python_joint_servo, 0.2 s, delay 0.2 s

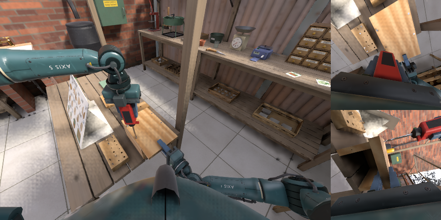R joints 29 33 -89 102 -79 -43 27, 404 24 129, 78 63 0, 0 0 100, 18. L joints 103 39 -100 107 -81 85 -113, 431 140 301, 0 -1 -100, 1 -100 1, 42. Torso joints 481. Base. Head 0 44. Camera 109 0 633, 72 0 -69, 0 -100 0
right.servo_j([0.499, 0.572, -1.559, 1.778, -1.384, -0.752, 0.464])
right.gripper.move(0.018)
left.servo_j([1.800, 0.684, -1.748, 1.872, -1.405, 1.482, -1.965])
left.gripper.move(0.042)
torso.move(0.481)
base.move(0.000, 0.000, 0.000)
head.move(0.000, 0.768)

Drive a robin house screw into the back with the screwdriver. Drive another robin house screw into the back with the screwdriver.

right.servo_j([0.501, 0.576, -1.557, 1.787, -1.366, -0.745, 0.448])
right.gripper.move(0.000)
left.servo_j([1.774, 0.685, -1.766, 1.873, -1.427, 1.459, -1.976])
left.gripper.move(0.032)
torso.move(0.480)
